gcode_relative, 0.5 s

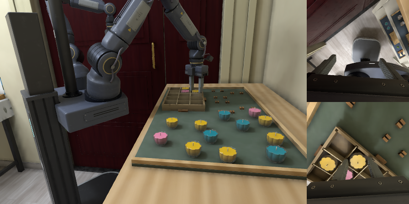R 477 -323 900, 0 0 -100, -9 -100 0, 49. L 307 163 1097, 0 0 -100, 0 -100 0, 110. Base. Camera -286 -938 1166, 59 74 -32, 77 -63 -5

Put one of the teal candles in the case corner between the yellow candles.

T1 G91 G1 X-0.6 Y-1.7 Z19.1 A0.0 B0.0 C0.0 S55.1
